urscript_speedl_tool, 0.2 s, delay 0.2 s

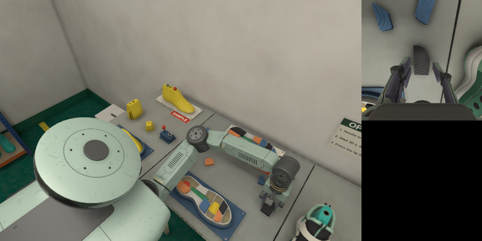R 342 875 416, 4 100 0, 75 -3 -66, 51. Base. Camera 916, -2 69 73, 100 3 0

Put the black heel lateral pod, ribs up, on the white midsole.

speedl(in_tool([0.001, 0.000, 0.009, 0.00, 0.00, 0.00]), a=5)
rq_move(147)
set_base([0.000, 0.000, 0.00])
